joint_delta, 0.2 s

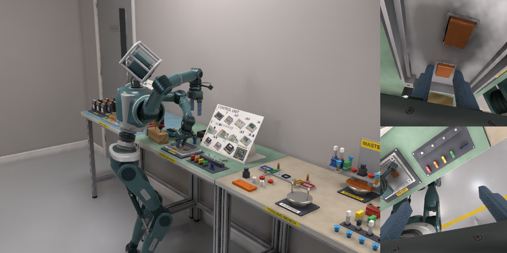R joints 1 126 27 122 -45 91 -139, 301 -288 329, 0 0 -100, 0 -100 0, 110. L joints 86 -3 -107 96 -83 98 -153, 297 2 32, -15 44 -88, -95 -31 0, 33. Torso joints 405. Base. Camera -421 -2356 880, 30 91 -28, 95 -32 0

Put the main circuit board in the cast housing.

L504501504503504503501505 B500500500
